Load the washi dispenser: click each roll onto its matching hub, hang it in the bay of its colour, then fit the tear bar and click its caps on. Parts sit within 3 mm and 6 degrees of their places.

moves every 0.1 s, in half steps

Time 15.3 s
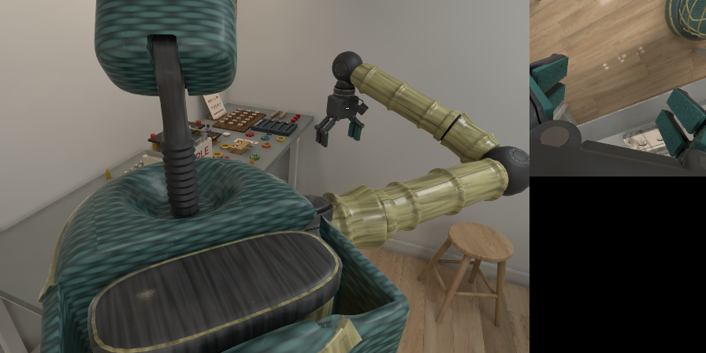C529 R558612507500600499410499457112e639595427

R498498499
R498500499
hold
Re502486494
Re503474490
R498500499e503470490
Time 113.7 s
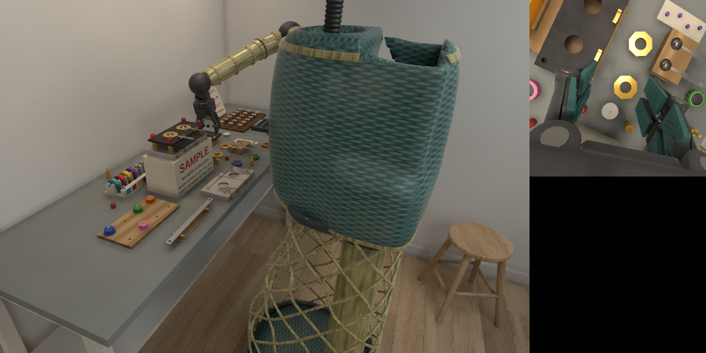C529 R443646619507591540598501479062e529553664

R606514491536498492500e504496501
R607516486537498490500e491496499
R606522483537498490500e467476488
R603526484536498492500e438452472
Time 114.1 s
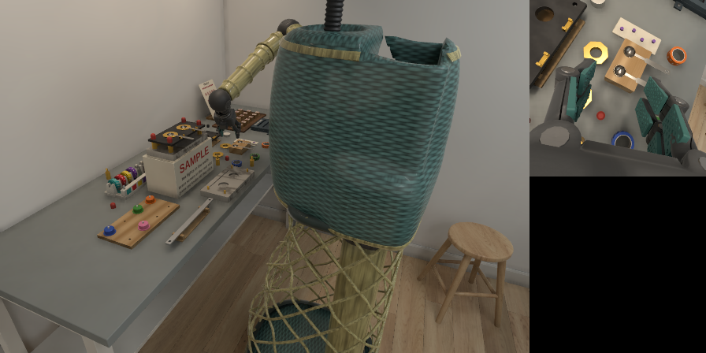C529 R466651616511577563598501482062e528551664

R597528482536498492500e406440459
R592530483533500492500e382444444
R581532487528500493500e375456434
R567530489523500492500e381474436
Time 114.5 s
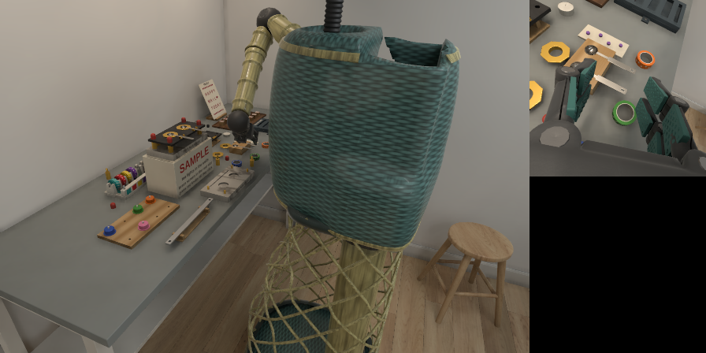C529 R485657613513560579599501484062e506540653

R550522492518500496500e401486443
R534516495512500497500e430498457
R521510495e462502475
R510506497501502498500e484502488
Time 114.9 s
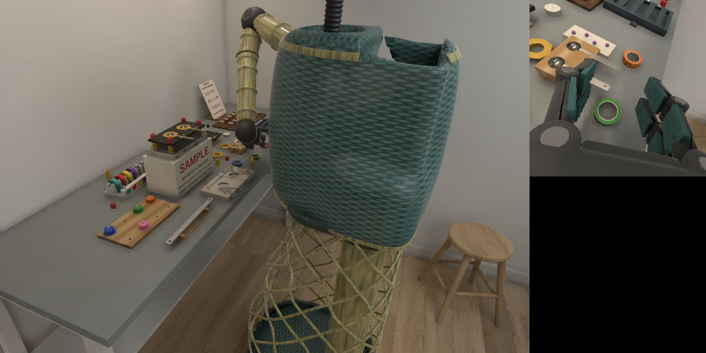C529 R491660612513553584599500484062e490539644

R503502500
R498500499
R498498499
hold
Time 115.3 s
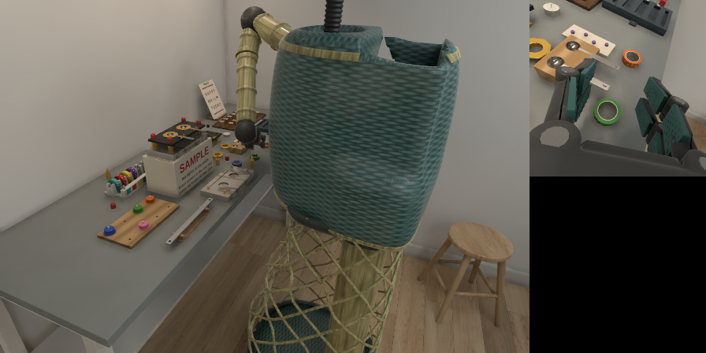C529 R491660612514553583599500483062e490538644

hold
R502502501
hold
hold
hold
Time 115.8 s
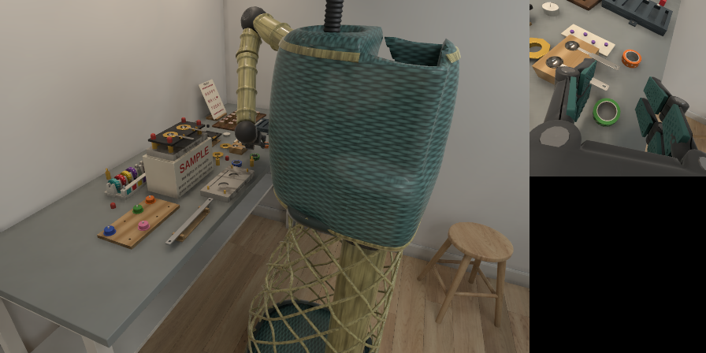C529 R491660613514553583599500483062e490538644

R498516499e474502481
R498534499e450506463
R498546499501500498500
R498550499
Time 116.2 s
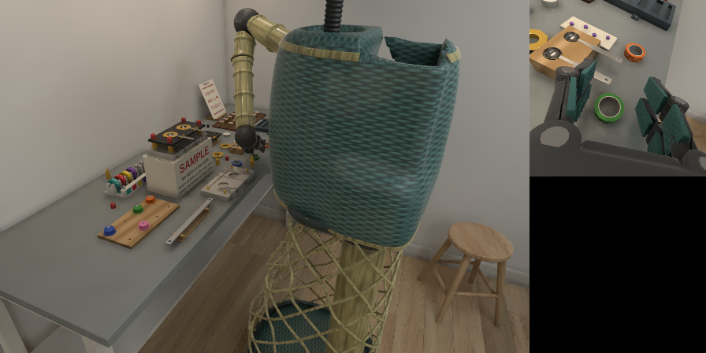C529 R491667612514553584599500483062e482541639

R502542501
R502530501e493526502
R501514498
hold
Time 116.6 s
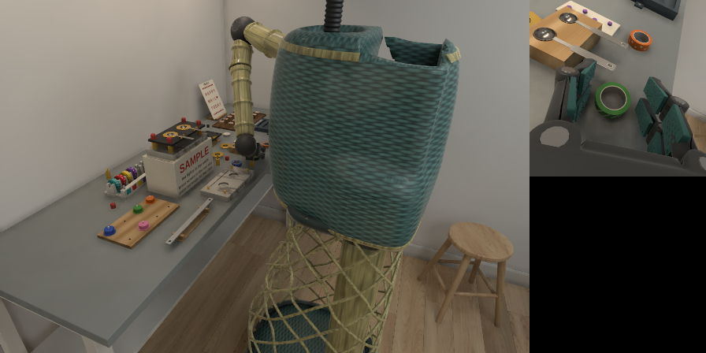C529 R491674613514553584599500483062e479547638

hold
R500500500500500500469
hold
hold
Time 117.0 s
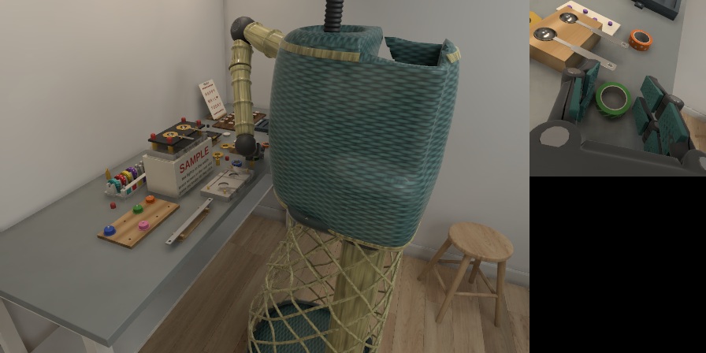C529 R491674613514553584599500483044e479547638

hold
hold
hold
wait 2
R500490497
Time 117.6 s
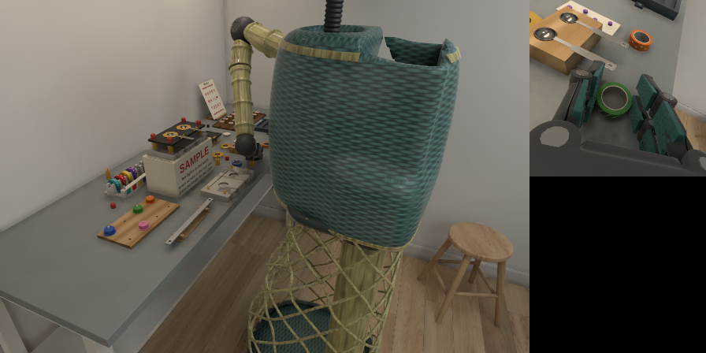C529 R491673613514553584599500483043e479547638

R500480497
R496466495
R491454491502502501500e493448480
R479444477503502500500e471432454
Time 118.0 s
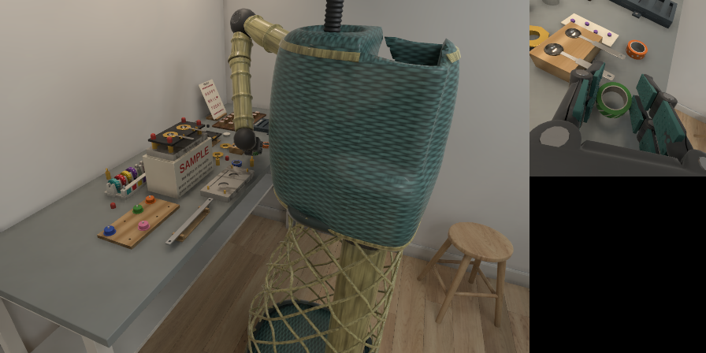C529 R490665611514553584599500483043e479540636

R468440462504502498500
R460446443
R459458431503500500500e460482453
R457472419e448498445
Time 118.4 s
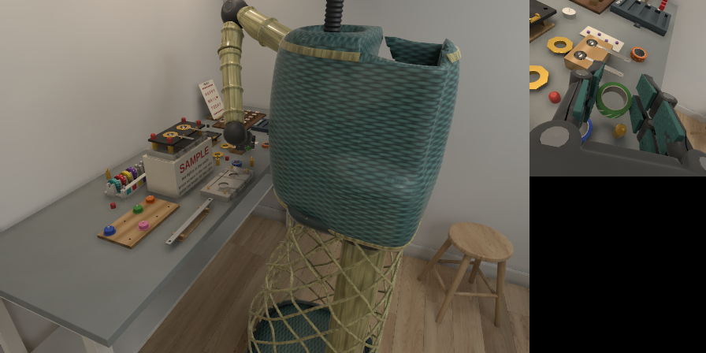C529 R481655598515551585598500482043e471530626

R458482412503498500500e442508438
R457488407503496500500e437514430
R456494404500496500500e440518429
R457500402500496500500e441522428
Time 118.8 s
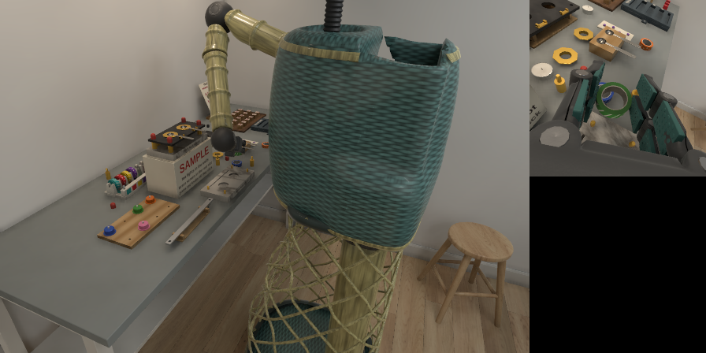C529 R472652577513550585599500485043e458533611

R457504402500494500500e444524424
R456504404500494500500e449524423
R455504403500494500500e454522424
R453504404499494502500e458518425
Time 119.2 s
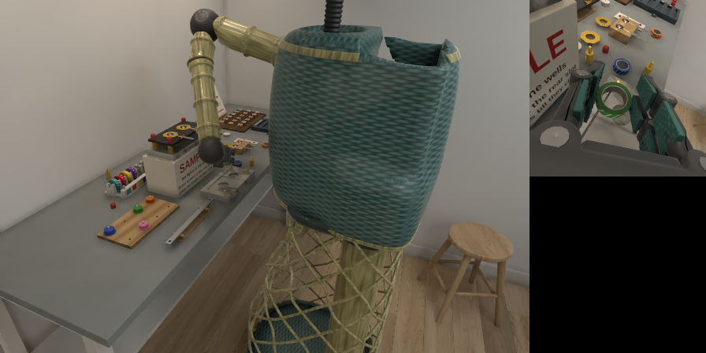C529 R462653556510550586599500489043e447538594

R453502404e462514416
R454502407500496500500e464480390
R452502410498494499500e472450358
R447500410e481462377
